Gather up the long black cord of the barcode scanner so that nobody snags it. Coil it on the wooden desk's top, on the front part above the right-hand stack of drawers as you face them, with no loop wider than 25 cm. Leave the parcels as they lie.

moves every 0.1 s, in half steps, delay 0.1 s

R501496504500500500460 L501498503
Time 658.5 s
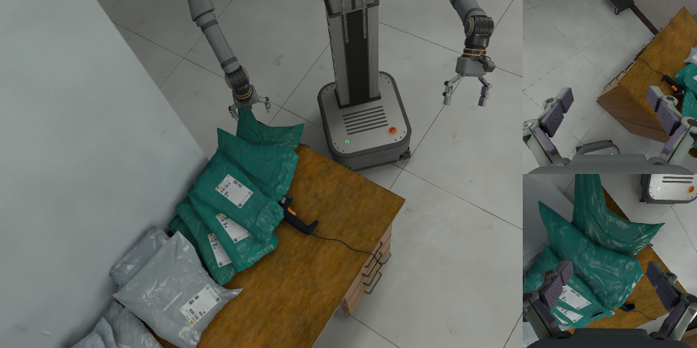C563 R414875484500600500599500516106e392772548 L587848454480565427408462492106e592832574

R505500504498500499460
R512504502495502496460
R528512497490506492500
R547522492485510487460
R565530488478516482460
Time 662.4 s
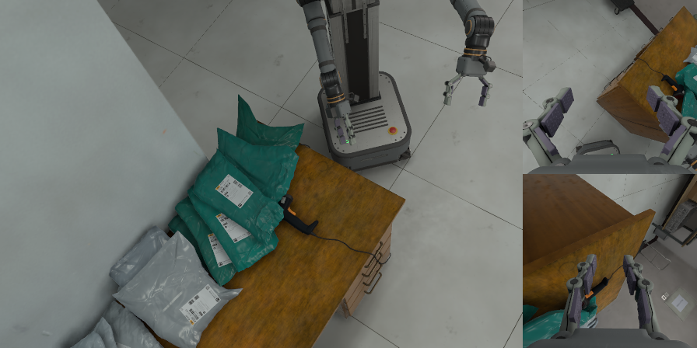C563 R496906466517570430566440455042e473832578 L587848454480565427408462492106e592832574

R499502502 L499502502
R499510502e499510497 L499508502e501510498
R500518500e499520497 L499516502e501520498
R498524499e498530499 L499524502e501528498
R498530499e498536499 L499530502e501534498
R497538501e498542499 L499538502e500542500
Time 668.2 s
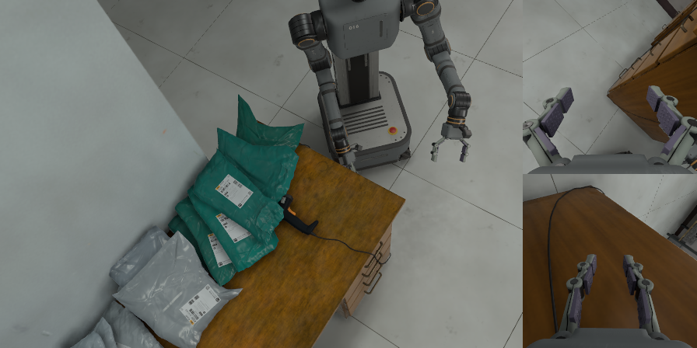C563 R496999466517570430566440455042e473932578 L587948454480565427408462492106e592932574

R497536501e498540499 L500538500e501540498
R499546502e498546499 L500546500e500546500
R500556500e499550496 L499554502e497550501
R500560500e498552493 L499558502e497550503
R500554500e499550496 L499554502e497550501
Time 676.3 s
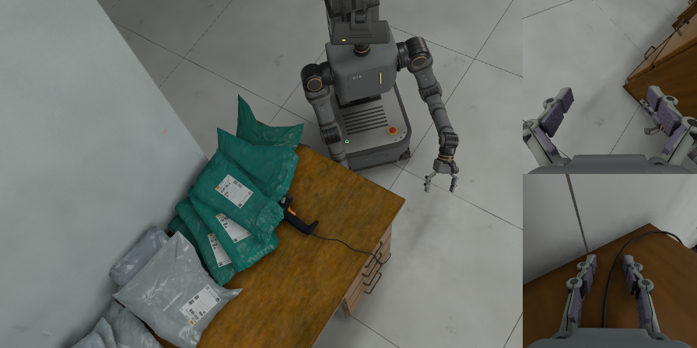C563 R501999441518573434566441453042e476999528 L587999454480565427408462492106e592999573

R500496500500500500490
R500496500500500500490
R500496500500500500490
R498496499500500500461
hold
hold
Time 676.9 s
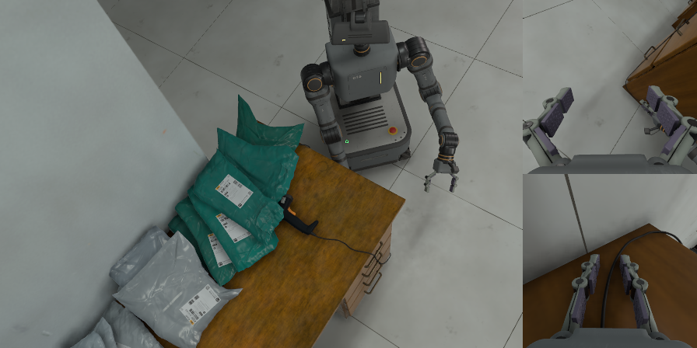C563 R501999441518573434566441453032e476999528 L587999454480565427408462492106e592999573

hold
hold
R497496501
hold
hold
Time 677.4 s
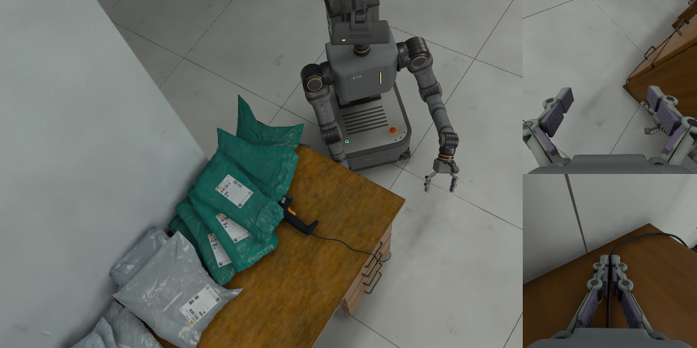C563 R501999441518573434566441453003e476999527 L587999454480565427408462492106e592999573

hold
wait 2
R497496497
R496494494501502503500
R494494494503504503500
R494496494507506504500
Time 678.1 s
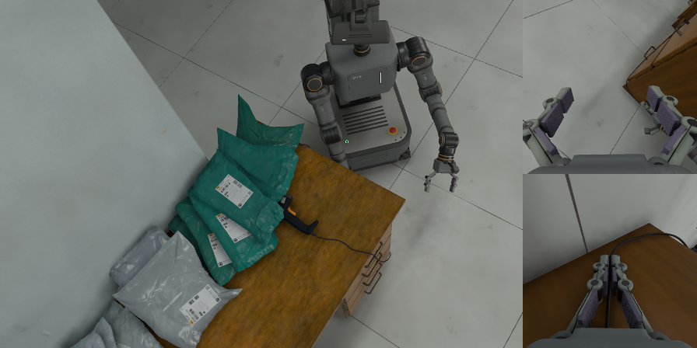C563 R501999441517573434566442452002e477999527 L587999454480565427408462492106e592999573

R496496494510508501500e504496493
R501498498515506501500
R510500503518504497500
R523500507519498494500
R542496514520494490500
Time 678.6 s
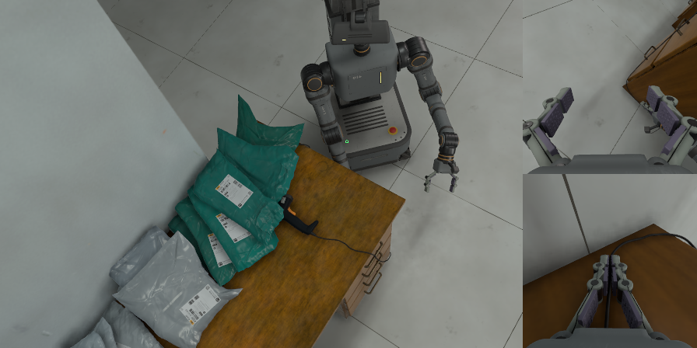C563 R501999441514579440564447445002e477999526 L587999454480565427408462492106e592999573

R551494517520490485500
R562488516517488480500
R567482514514486477500
R577472510511482474500
R582464508507480471500
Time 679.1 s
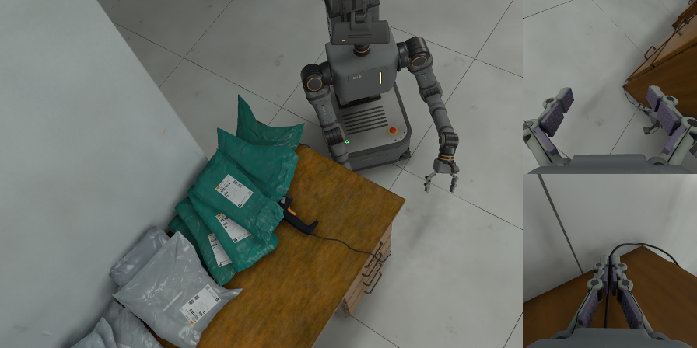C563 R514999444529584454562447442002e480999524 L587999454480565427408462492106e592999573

R585454503503478465500
R585446498497480463500
R583436491492480461500
R580430488487482462500
R573422482483484463500
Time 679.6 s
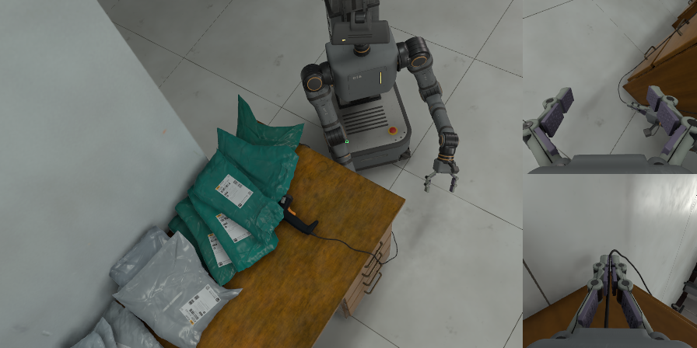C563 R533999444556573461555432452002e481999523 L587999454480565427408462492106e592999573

R568418480478486463500
R560414478476488465500
R552412477476492465500
R540410480478494465500
R532410487480496466500
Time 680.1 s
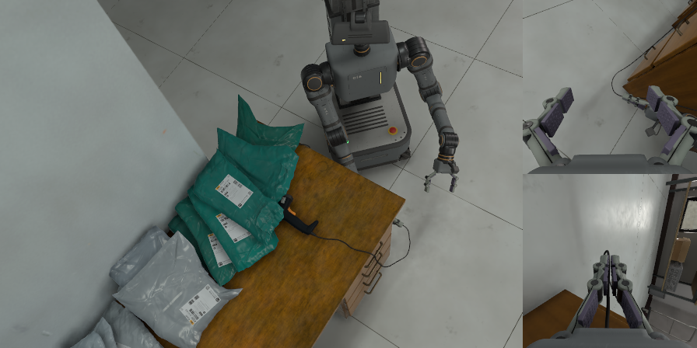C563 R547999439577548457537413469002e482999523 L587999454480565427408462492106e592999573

R518416504487494470500
R508422520494494475500
R495434534502492480500
R489444539505494485500
R487460534507494492500
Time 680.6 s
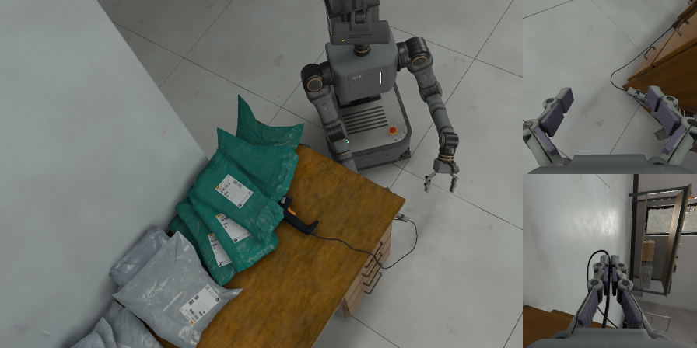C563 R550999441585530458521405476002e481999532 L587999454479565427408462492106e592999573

R489474526506496496500
hold
hold
R499498502
hold
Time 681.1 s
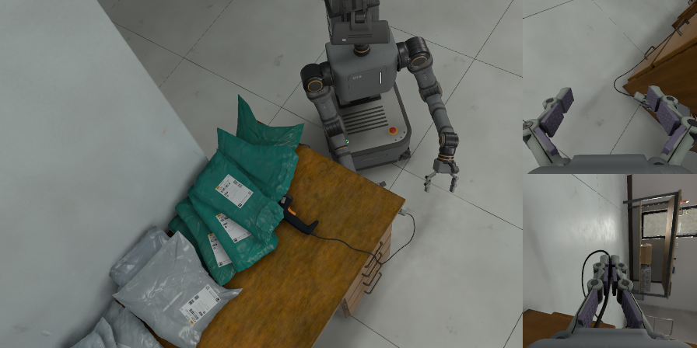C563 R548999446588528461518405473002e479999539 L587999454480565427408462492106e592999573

hold
hold
hold
R499494502 L499496502
R499488502e500490500 L499490502e498492499
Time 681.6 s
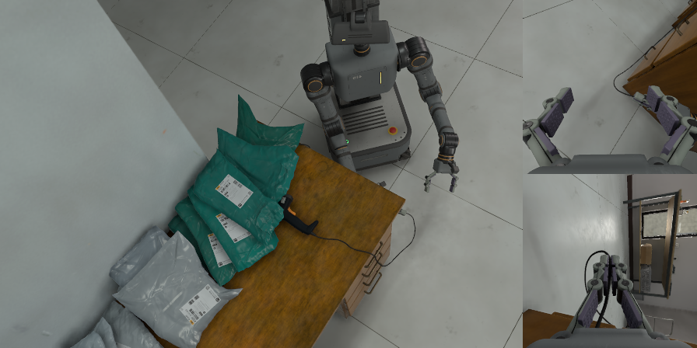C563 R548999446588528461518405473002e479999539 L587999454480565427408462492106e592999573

R499480502e501482498 L499480502e498482499
R500472500e499472496 L500472500e499472497
R500466500e499464496 L500464500e499466497
R500458500e499458496 L500456500e499458497
R500450500e500452500 L499448502e501452498
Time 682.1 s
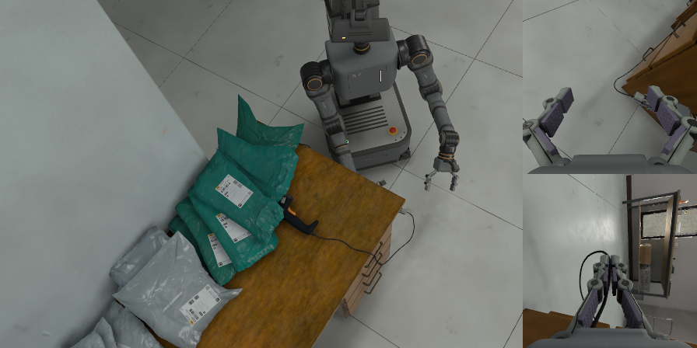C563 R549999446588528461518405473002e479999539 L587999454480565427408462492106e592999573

R500442500e499452502 L499442502e501450498
R499438502e501452504 L499440502e501450496
R499440502e499452504 L500440500e501450496
R499446502e500450500 L500446500e499450497
R500446500e501450498 L498446499e499450497
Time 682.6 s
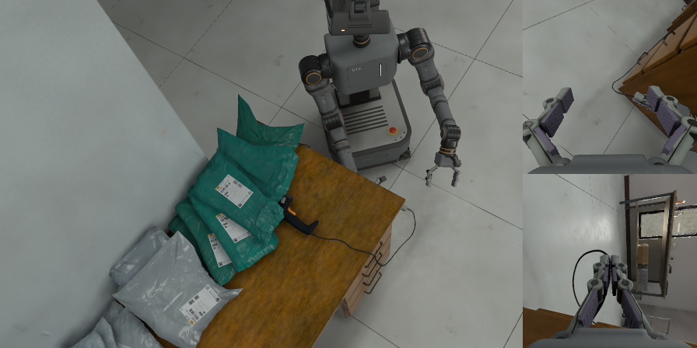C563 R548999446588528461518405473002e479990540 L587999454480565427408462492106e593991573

R500446500e501450498 L497448501e499450497
R500448500e499450497 L499450502e498452499
R499450502e499450497 L499450502e500452500
R499448502e501450498 L500448500e501450498
R497448501e499450497 L500448500e499450497
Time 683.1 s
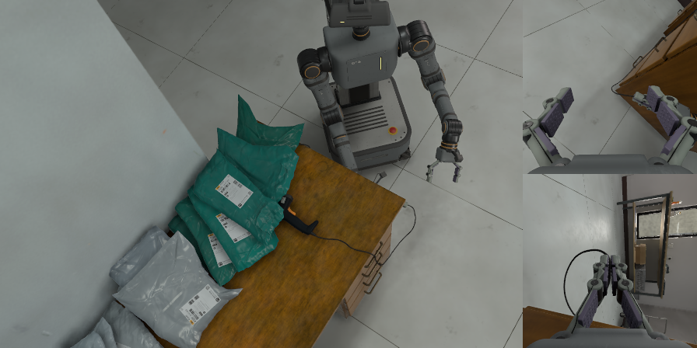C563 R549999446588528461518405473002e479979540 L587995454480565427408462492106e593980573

R497448501e499450497 L500448500e499450497
R499450502e499450497 L499450502e498450499
R500450500e501448496 L499450502e498450499
R500448500e501448498 L499446502e498450499
R500446500e501450498 L499448502e499450497
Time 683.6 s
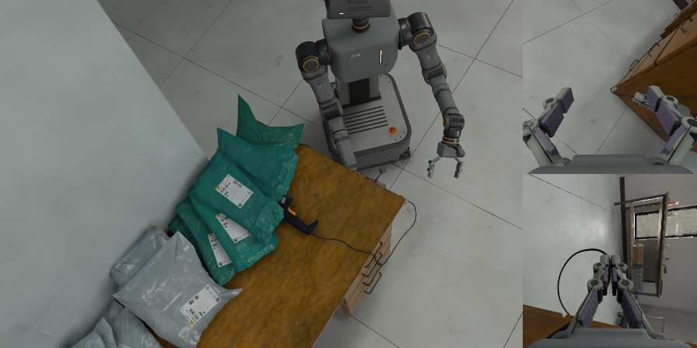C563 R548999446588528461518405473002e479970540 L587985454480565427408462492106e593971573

R499448502e501450498 L497448501e499452497
R499450502e501450498 L497450501e499452497
R499450502e499450497 L500450500e499452497
R500450500e499450496 L500450500e499450497
R500446500e501450498 L500448500e501450498
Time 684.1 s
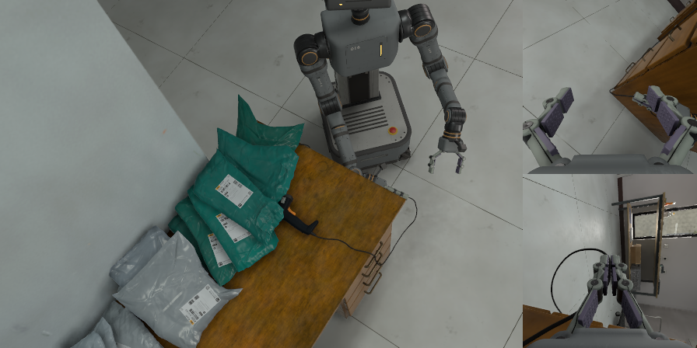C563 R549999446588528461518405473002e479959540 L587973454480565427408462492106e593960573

R499448502e499450497 L499448502e498450499
R499446502e500450500 L499446502e499450497
R499450502e499450497 L499448502e498450499
R498448499e499450497 L497448501e499450497
R498450499e499450496 L497450501e498452499
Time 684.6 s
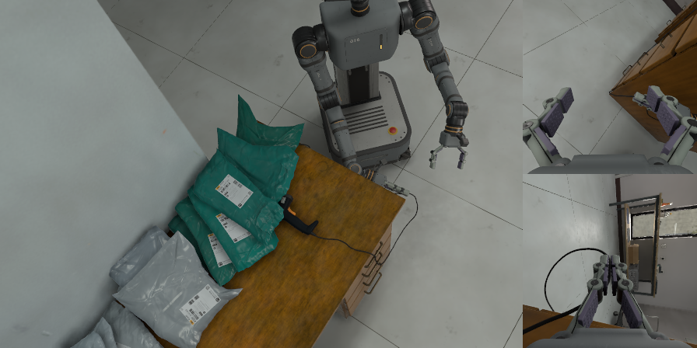C563 R549995446588528461518405473002e479945540 L587961454480565427408462492106e593946573

R497448501e499450497 L499450502e499452497
R499448502e501450498 L499450502e499450497
R499448502e501450498 L499448502e499450497
R499448502e501450498 L499448502e499450497
R499448502e501450498 L499448502e499450497
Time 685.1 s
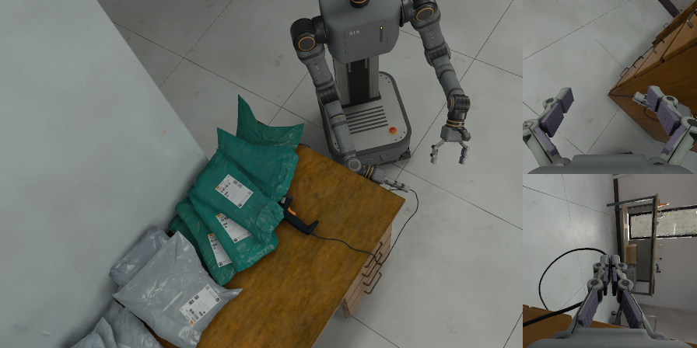C563 R548984446588528461518405473002e479937540 L587951454480565427408462492106e593938573

R499448502e501450498 L499448502e499450497
R499448502e501450498 L497448501e499450497
R499450502e499450496 L498448499e499450497
R500448500e499448496 L498448499e499450497
R500450500e499448496 L499450502e499450497
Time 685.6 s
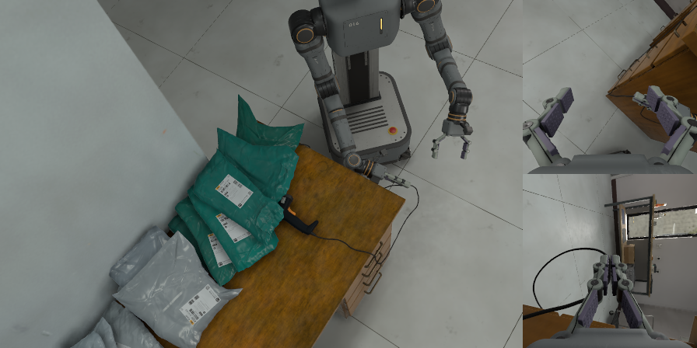C563 R549973446588528461518405473002e479925540 L587940454480565427408462492106e593926573

R498454499e500448494 L499456502e497452501
R497462501e499450491 L499464502e496454501
R497472501e499462491 L499472502e496464501
R499480502e499476496 L499480502e498478499
Re501490498 L499488502
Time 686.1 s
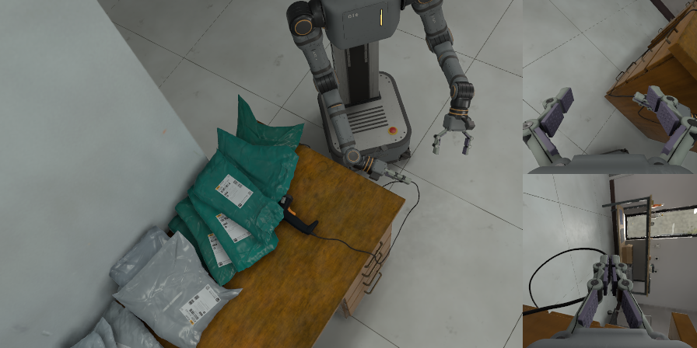C563 R548964446588528461518405473002e479914539 L587931454480565427408462492106e592916573

hold
hold
hold
R497484501501500498500
R495470503503500497500
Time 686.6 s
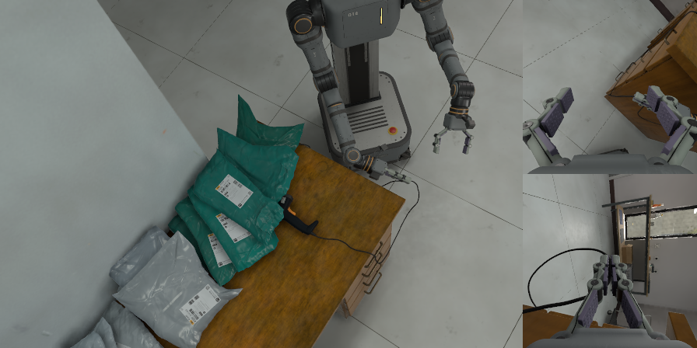C563 R548963446588528461518405473002e479913540 L587930454480565427408462492106e592915574

R489444507506500494500
R484422510509502492500
R477400511511504491500
R475388511515504492500
R477382501517504493500
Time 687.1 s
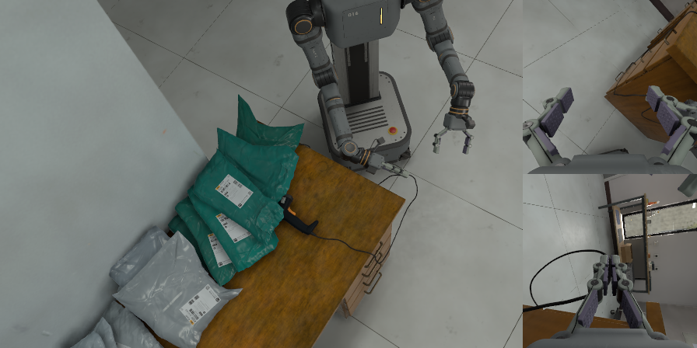C563 R545948447588527461514407467002e478915546 L587930454479565427408462492106e592915574

R483382486516504495500
R490384465516504495500
R497386451516504495500
R502390442516506495500
R506390437515508494500
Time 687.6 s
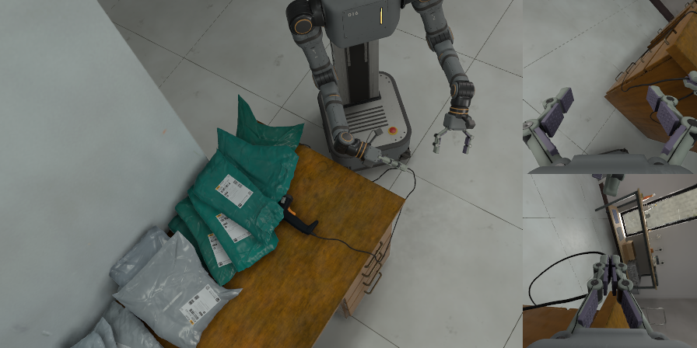C563 R543921439588529462509412453002e479914541 L587930454480565427408462492106e592915574

R511392434513508494500
R514392431513508494500
R516394432511508491500
R515392434511508491500
R514388439511510491500
